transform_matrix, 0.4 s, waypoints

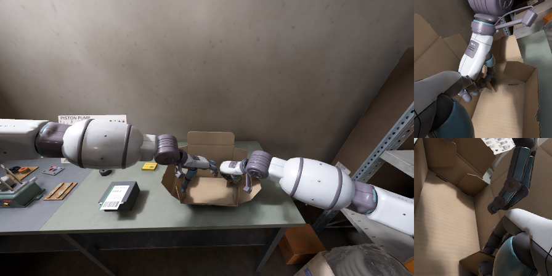R 716 -116 38, 29 -10 -95, 55 83 8, 0, tips 24 46 132, 28 64 135, 8 56 78. L 645 31 102, 0 0 -100, -56 83 0, 119, tips 21 26 146, 30 -143 144, 6 -140 146. Base. Head 0 33. Camera 213 -1 621, 84 0 -54, 0 -100 0
right matrix: -0.782 0.554 0.287 0.716 0.550 0.829 -0.103 -0.116 -0.295 0.078 -0.952 0.038; gripper: 0.000; thumb: 0.024 0.046 0.132; index: 0.028 0.064 0.135; middle: 0.008 0.056 0.078
left matrix: -0.826 -0.563 -0.002 0.645 -0.563 0.826 -0.001 0.031 0.002 0.000 -1.000 0.102; gripper: 0.119; thumb: 0.021 0.026 0.146; index: 0.030 -0.143 0.144; middle: 0.006 -0.140 0.146
base: 0.000 0.000 0.000
head: -0.001 0.575

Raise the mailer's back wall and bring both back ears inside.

right matrix: -0.784 0.554 0.279 0.715 0.549 0.829 -0.106 -0.115 -0.290 0.070 -0.954 0.032; thumb: 0.027 0.061 0.125; index: 0.031 0.049 0.124; middle: 0.008 0.056 0.079
left matrix: -0.650 -0.759 -0.019 0.638 -0.753 0.648 -0.116 0.050 0.100 -0.061 -0.993 0.144; thumb: 0.021 0.034 0.140; index: 0.030 -0.149 0.141; middle: 0.005 -0.150 0.141
